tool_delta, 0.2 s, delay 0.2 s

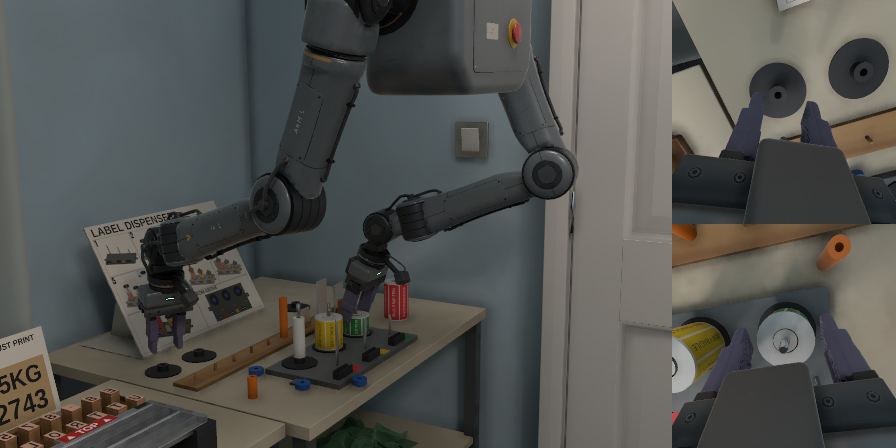R 33 505 1697, -30 94 18, 52 0 85, 70. L -343 506 1506, -10 98 17, 86 0 50, 40. Base. Camera 1347, 0 18 98, 100 2 0

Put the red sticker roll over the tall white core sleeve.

R518539447496494521506 L503493526500502503500
